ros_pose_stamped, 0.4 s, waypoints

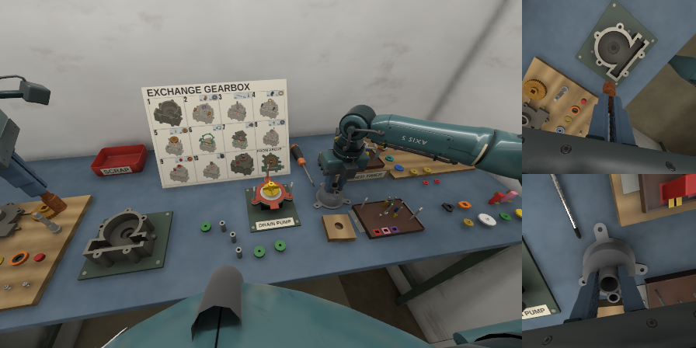R 468 -278 914, -1 0 -100, 0 -100 0, 25. L 391 328 1101, 1 0 -100, -91 -42 -1, 5. Base. Head -9 45. Camera 110 -12 1355, 70 -11 -70, -15 -99 0
right_pose: {position: {x: 0.4680, y: -0.2780, z: 0.9144}, orientation: {x: -1.000, y: -0.001, z: 0.004, w: 0.002}}
right_gripper: {position: 0.0250}
left_pose: {position: {x: 0.3913, y: 0.3281, z: 1.1014}, orientation: {x: -0.843, y: 0.539, z: -0.003, w: 0.001}}
left_gripper: {position: 0.0046}
base: {forward: 0.0000, left: 0.0000, turn_left: 0.000}
head: {pan: -0.149, tilt: 0.780}

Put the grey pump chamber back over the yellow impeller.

right_pose: {position: {x: 0.4690, y: -0.2524, z: 1.0238}, orientation: {x: -1.000, y: 0.000, z: 0.004, w: 0.003}}
right_gripper: {position: 0.0000}
left_pose: {position: {x: 0.3915, y: 0.3280, z: 1.1016}, orientation: {x: -0.843, y: 0.539, z: -0.003, w: 0.002}}
left_gripper: {position: 0.0000}
base: {forward: -0.0001, left: 0.0000, turn_left: 0.000}
